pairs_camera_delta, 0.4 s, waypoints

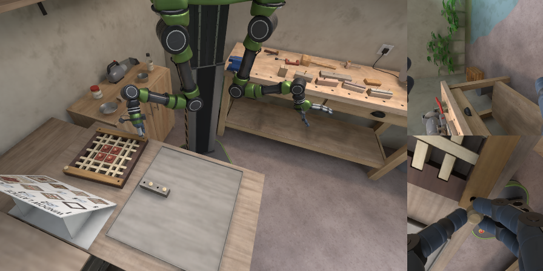R -342 -14 1051, -3 63 78, -29 -75 59, 7, tips 0 -16 144, 12 7 146, -12 10 146. L 659 -99 1099, 80 60 7, -41 45 80, 126, tips 0 75 145, 12 -74 147, -12 -74 147. Base. Camera 882, 4 -66 -75

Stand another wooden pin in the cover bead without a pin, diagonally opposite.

R: position x=-1 y=+7 z=+7 rotation rx=+0.1 ry=+0.2 rz=-0.3 grip=-7 thumb thumb_x=+0 thumb_y=+12 thumb_z=-5 index index_x=+0 index_y=-9 index_z=-4 middle middle_x=+0 middle_y=-13 middle_z=-6 | L: position x=+0 y=+0 z=+0 index index_x=+0 index_y=+0 index_z=+0 middle middle_x=+0 middle_y=+0 middle_z=+0 | base forward=+0 left=+0 turn_left=+0.0
